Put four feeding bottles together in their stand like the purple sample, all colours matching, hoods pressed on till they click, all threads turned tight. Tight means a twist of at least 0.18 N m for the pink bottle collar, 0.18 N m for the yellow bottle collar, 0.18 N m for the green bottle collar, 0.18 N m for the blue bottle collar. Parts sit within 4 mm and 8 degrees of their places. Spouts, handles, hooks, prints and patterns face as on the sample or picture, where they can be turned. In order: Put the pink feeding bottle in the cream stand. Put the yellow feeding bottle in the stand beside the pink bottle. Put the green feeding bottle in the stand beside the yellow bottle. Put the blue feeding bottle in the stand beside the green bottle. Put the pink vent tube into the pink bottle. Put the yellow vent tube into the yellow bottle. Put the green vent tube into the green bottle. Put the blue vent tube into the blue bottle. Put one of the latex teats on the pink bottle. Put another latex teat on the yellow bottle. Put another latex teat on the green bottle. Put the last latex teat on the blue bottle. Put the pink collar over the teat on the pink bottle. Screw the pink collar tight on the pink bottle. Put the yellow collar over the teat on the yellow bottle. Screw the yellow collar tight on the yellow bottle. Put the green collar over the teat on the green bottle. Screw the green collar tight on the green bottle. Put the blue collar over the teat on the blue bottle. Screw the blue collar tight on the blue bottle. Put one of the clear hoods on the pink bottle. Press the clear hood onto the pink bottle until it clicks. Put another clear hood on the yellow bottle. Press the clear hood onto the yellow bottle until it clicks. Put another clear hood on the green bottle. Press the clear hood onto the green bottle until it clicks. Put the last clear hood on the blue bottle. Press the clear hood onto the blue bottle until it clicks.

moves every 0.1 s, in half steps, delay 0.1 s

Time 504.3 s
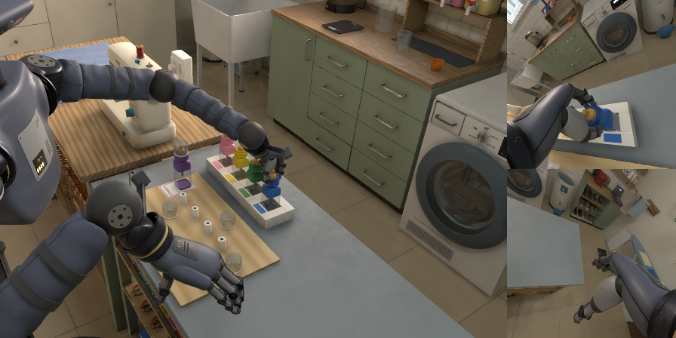C535 R482649377500600500600500506096t515488623i521606624m504606625r487607622l472604602e403641333 L521708540500600500437500423040t515481624i524427625m506426626r490459558l479460553e440647567

L500502500498600501500t499489498i499506499m500506498
L500502500499590498500t500482497i499509499m500509498e464480545
L500504500498582501500t501476494i499512498m500512497r499499499l500499499
L501502502498574501500t501477495i499511498m500511497r499499498
L502502504498568501500t501480495i499510498m500510497l500499498
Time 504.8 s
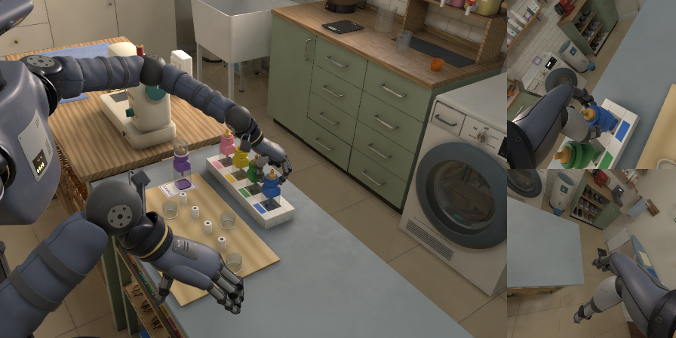C535 R482649377500600500600500506096t515488623i521606624m504606625r487607622l472604602e403641333 L521708540499600501400499503038t514480624i524428625m506426625r490458559l478459553e429642581

L502502504500564500500t501484497i499508499m500508498r500500498
L501502502500562500500t501487498i499506499m500507499
L501502502500564500500t500489498m500506499
L501502502500566500500t500491499i499505499m500505499
L500502500500568500500t500495499i500503499m500503499
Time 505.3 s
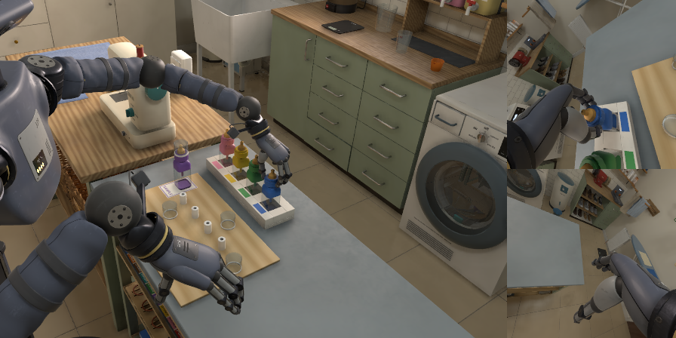C535 R482649377500600500600500506096t515488623i521606624m504606625r487607622l472604602e403641333 L521708540500600500421499561039t514480624i524427625m507426625r490457556l478458551e430645580

L500502500500568500500t500499500i501500500m500501500
L500502500500550500500t500501500i500498500m500498500
Lt500502500i500497500m500497500
L500500500500488500500t500503500i500496500m500496500
L501498502500458500500t500506500i500493500m500494500r500501502l500501501
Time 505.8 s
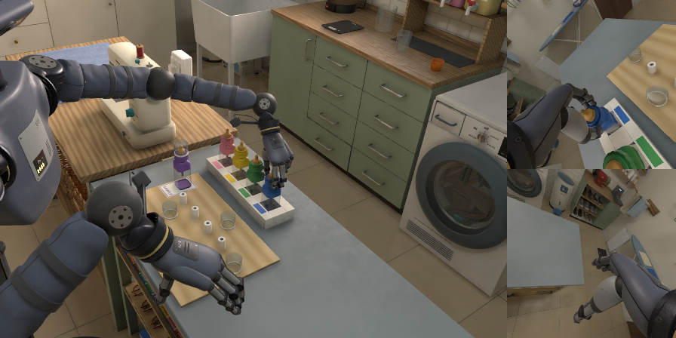C535 R483649377500600500600500506096t515488623i521606624m504606625r487607622l472604602e403641333 L521709540500600500457500591043t515483624i524425625m507424625r490457556l478458551e437648570

L499498503500440500500m500496500r500503503l501503503
L498498501500434500500t500503500i499497500r500502506l500501504e467476544
L500500500500434500500r500501504l500501503
L499498498500434500500r500500503l500500502
L499500498500434500500r500500502l500500503
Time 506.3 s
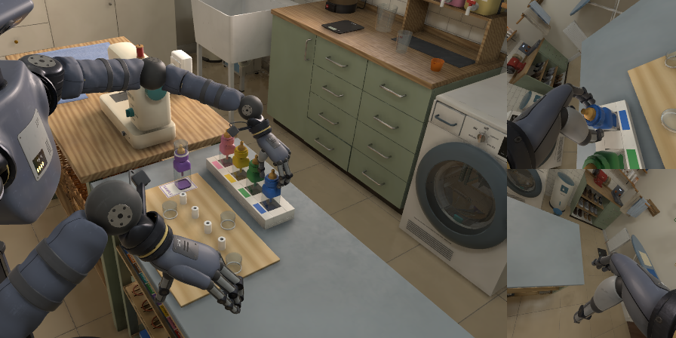C535 R482649377500600500600500506096t515488623i521606624m504606625r487607622l472604602e403641333 L521709540499600500418499557054t514488624i524419625m507419625r490460561l478460555e429644580

L500498500499434498500t501499500r500500502e498494505
L502498499499434498500r500500502l500500503
L500500500500424500500r500500502
L502500499500414500500r500500502l501500501
L502498499500404500500r500500502l501500501
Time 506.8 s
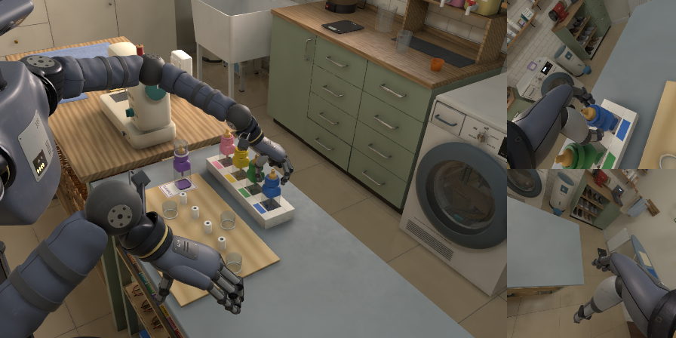C535 R482649377500600500600500506096t515488623i521606624m504606625r487607622l472604602e403641333 L521708540499600500400499495053t515487624i523419625m507419625r490460564l478460558e429643581

L502498499500396500500e549514438
L502500499501392502500l500501501
L500500500501392502500
L498502501501392502500e552510403
L500502500501396502500
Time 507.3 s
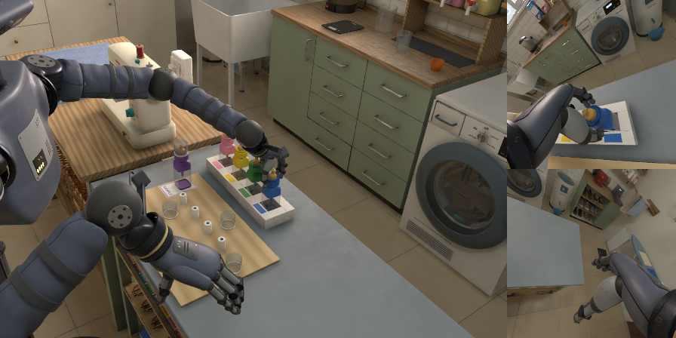C535 R482649377500600500600500506096t515488623i521606624m504606625r487607622l472604602e403641333 L521708540500600499448499415053t515487624i523419625m507419625r490460566l478461560e441647564

L499500498501406502500t500493500i500507500m500507500
L497502497501422502500t500488500i500512500m500512500l501500500
L497500499501444502500t500495500i500506500m500506500
L497500499501472502500t501487498i500505499m499506498r500500499l501500499
Lt503470492i499511497m499512495r500500497l500500497
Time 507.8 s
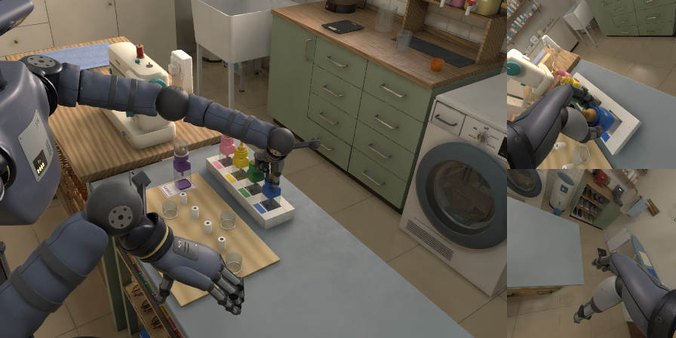C535 R483649377500600500600500506096t515488623i521606624m504606625r487607622l472604602e403641333 L521708540500600500525500403041t515482625i524426626m507426626r490460566l479461560e451647538

Lt505458484i498519494m499519492l501500497
Lt504460485r500500497
Lt505459484i497522494m499521492r500500497l501499497
hold
L499500503500510500500r500500497
